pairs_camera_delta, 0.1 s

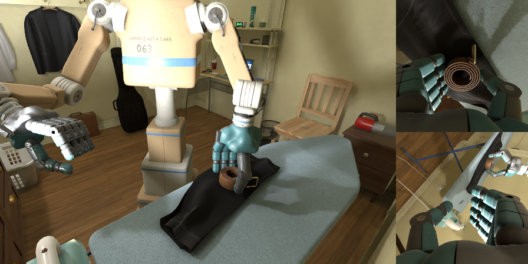R -350 69 586, 78 62 8, 62 -76 -21, 45, tips 0 -37 180, 43 33 183, 14 33 183, -14 33 183, -43 33 183. L 114 138 686, -8 91 40, 17 41 -90, 80, tips 0 55 180, 43 -51 183, 14 -51 183, -14 -51 183, -43 -51 183. Camera 1359, 1 -89 -45

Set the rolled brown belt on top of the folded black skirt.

R: position x=+0 y=+0 z=+0 grip=-1 thumb thumb_x=+0 thumb_y=+1 thumb_z=+0 index index_x=+0 index_y=-1 index_z=+0 middle middle_x=+0 middle_y=+0 middle_z=+0 ring ring_x=+0 ring_y=+0 ring_z=+0 little little_x=+0 little_y=-1 little_z=+0 | L: position x=+1 y=+4 z=+2 rotation rx=+0.5 ry=+0.4 rz=-0.8 grip=-15 thumb thumb_x=+0 thumb_y=-13 thumb_z=-1 index index_x=+0 index_y=+5 index_z=-1 middle middle_x=+0 middle_y=+6 middle_z=-1 ring ring_x=+0 ring_y=+6 ring_z=-1 little little_x=+0 little_y=+5 little_z=-1
